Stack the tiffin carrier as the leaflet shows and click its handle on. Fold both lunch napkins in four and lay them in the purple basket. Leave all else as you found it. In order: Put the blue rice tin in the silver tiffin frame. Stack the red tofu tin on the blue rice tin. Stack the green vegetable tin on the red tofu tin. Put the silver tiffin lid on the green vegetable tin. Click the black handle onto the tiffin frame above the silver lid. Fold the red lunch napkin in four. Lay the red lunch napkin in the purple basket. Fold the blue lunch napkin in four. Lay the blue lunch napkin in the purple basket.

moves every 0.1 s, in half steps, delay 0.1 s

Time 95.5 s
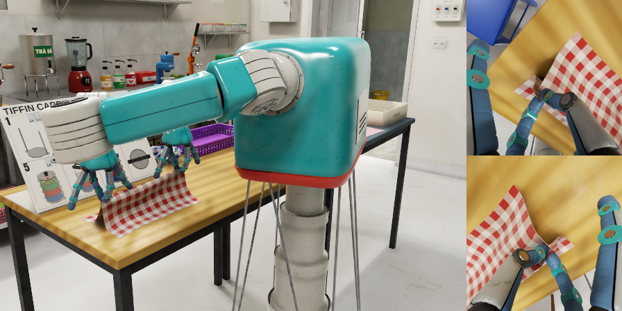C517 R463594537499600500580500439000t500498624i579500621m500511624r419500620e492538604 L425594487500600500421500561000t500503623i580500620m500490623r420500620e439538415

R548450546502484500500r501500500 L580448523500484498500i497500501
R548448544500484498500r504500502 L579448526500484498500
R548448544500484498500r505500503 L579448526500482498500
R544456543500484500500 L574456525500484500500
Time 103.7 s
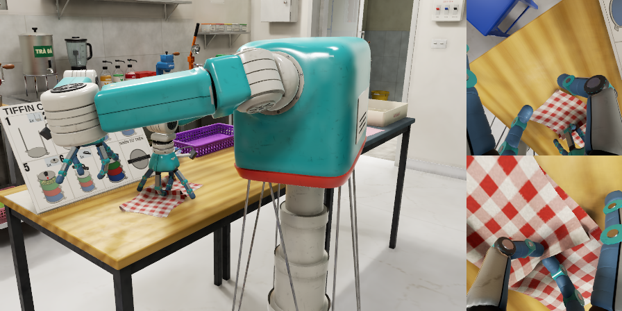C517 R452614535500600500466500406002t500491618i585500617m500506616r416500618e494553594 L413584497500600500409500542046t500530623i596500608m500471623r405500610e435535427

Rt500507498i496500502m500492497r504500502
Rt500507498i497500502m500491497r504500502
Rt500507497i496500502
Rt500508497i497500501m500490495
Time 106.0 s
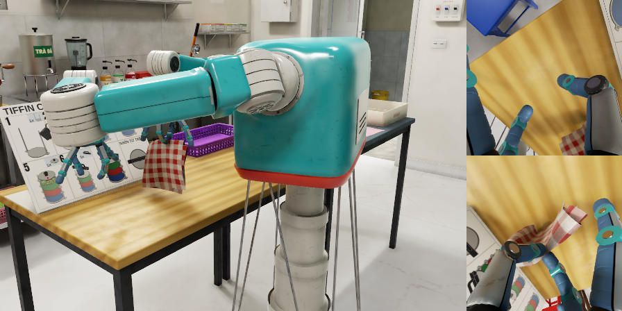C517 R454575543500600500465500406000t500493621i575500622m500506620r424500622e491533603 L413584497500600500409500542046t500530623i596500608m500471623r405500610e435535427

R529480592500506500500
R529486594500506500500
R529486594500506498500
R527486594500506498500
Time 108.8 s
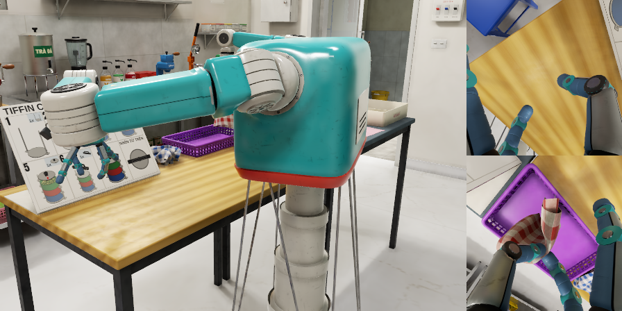C517 R495564689500600499437499422000t500493621i575500622m500506620r424500622e558518653 L413584497500600500409500542046t500530623i596500608m500471623r405500610e435535427

R517496560
R510498533
hold
hold
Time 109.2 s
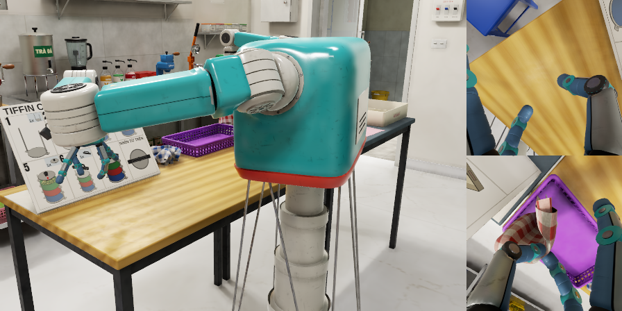C517 R498564699500600500436500423000t500493621i575500622m500506620r424500622e553519652 L413584497500600500409500542046t500530623i596500608m500471623r405500610e435535427

hold
hold
hold
hold
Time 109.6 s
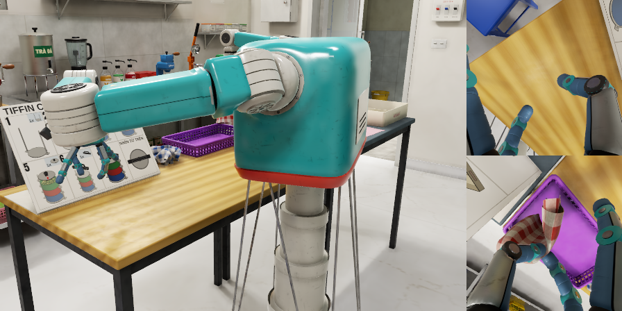C517 R498564699500600501436501423000t500493621i575500622m500506620r424500622e553519652 L413584497500600500409500542046t500530623i596500608m500471623r405500610e435535427

hold
hold
hold
hold
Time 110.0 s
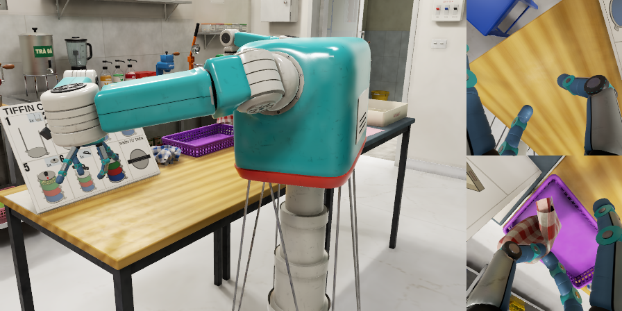C517 R498564699500600501436501423000t500493621i575500622m500506620r424500622e553519652 L413584497500600500409500542046t500530623i596500608m500471623r405500610e435535427

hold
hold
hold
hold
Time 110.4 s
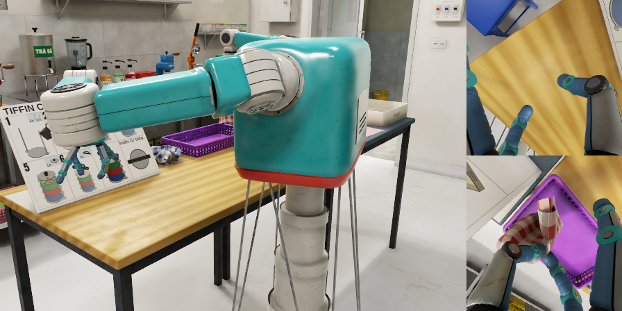C517 R498564699500600501436501423000t500493621i575500622m500506620r424500622e553519652 L413584497500600500409500542046t500530623i596500608m500471623r405500610e435535427

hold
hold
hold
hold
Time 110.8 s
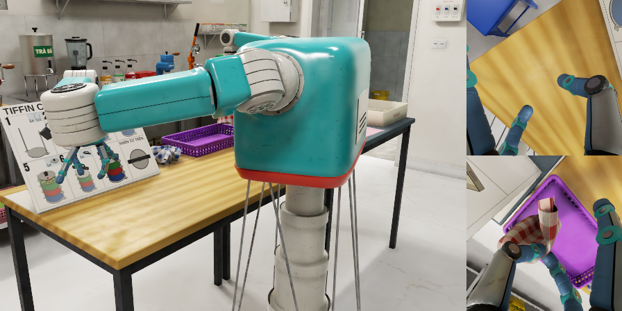C517 R498564699500600501436501423000t500493621i575500622m500506620r424500622e553519652 L413584497500600500409500542046t500530623i596500608m500471623r405500610e435535427

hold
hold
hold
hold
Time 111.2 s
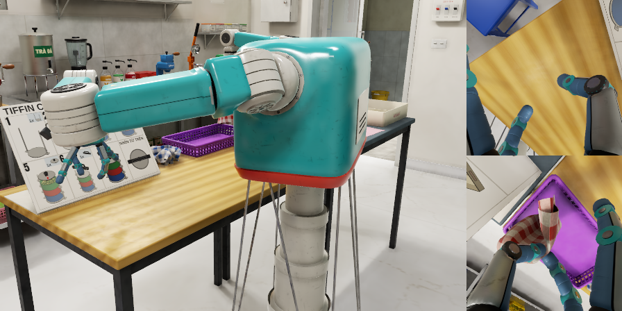C517 R498564699500600501436501423000t500493621i575500622m500506620r424500622e553519652 L413584497500600500409500542046t500530623i596500608m500471623r405500610e435535427

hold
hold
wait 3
R501522506
R499550513e493516498
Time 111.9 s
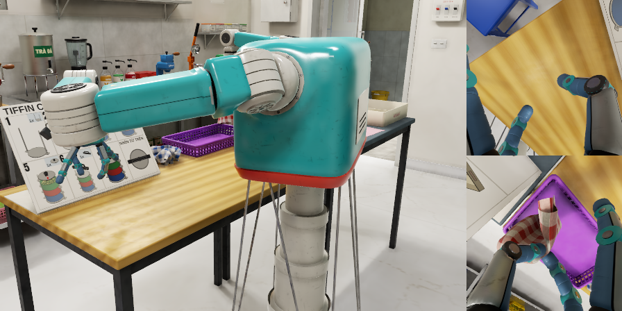C517 R498564699500600501436501423000t500493621i575500622m500506620r424500622e553519652 L413584497500600500409500542046t500530623i596500608m500471623r405500610e435535427

R497570513498502500500
R494576508498500500500
R485576489500492500500
R474570471502484501500
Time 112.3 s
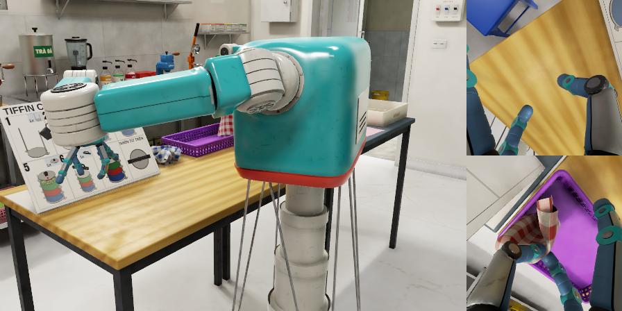C517 R496580701500600500436500423000t500493621i575500622m500506620r424500622e549524652 L413584497500600500409500542046t500530623i596500608m500471623r405500610e435535427

R467560459500474502500
R464554455500468500500
R465548459500466500500
R468542461500464500500
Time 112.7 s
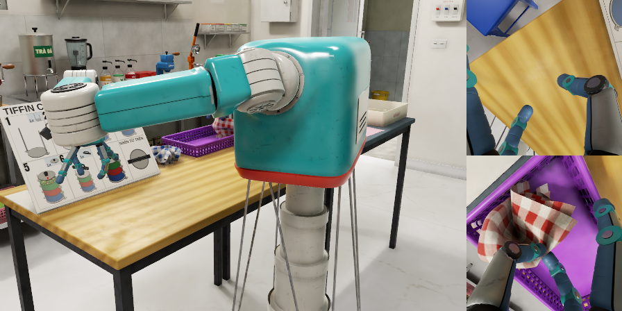C517 R489594693500600500453500412000t500493621i575500622m500506620r424500622e548531651 L413584497500600500409500542046t500530623i596500608m500471623r405500610e435535427

R470538462500464500500
R470538462500464500500
R473536465500464500500
R476532469500464500500
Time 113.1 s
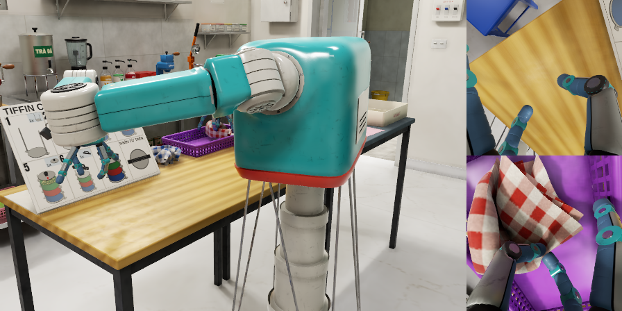C517 R482603685500600500479500402000t500493621i575500622m500506620r424500622e545536650 L413584497500600500409500542046t500530623i596500608m500471623r405500610e435535427

R479528472500466500500
R482522478500470500500
R491510488500482500500
hold
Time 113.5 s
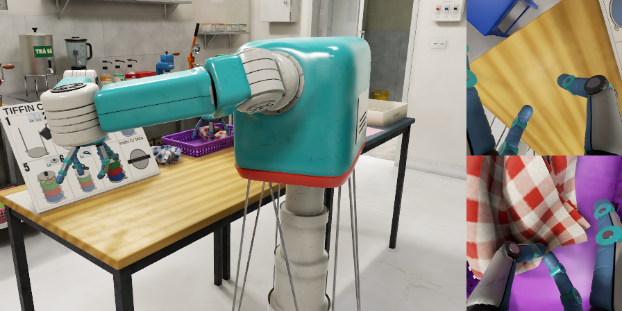C517 R477609679500600500502500400000t500493621i575500622m500506620r424500622e541540648 L413584497500600500409500542046t500530623i596500608m500471623r405500610e435535427

hold
hold
R500498500
hold
Ri501500500
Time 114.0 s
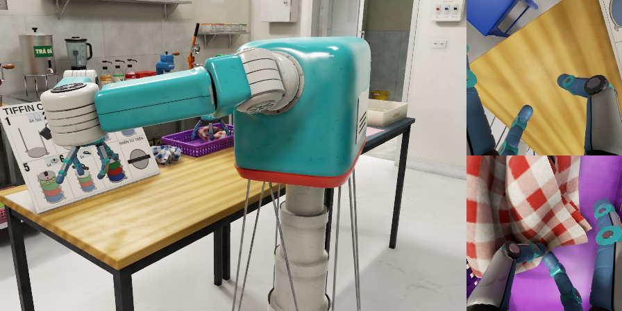C517 R477609679500600500503500400000t500493621i575500622m500506620r424500622e541541648 L413584497500600500409500542046t500530623i596500608m500471623r405500610e435535427

R502496500t500501498i506500497m500497497r495500497
Rt500485502i514500492m500514502r488500493
Rt500475502i514500491m500526503r483500490
Rt500476502i511500493m500527504r488500492
Rt500486501i510500492m500518502r490500493
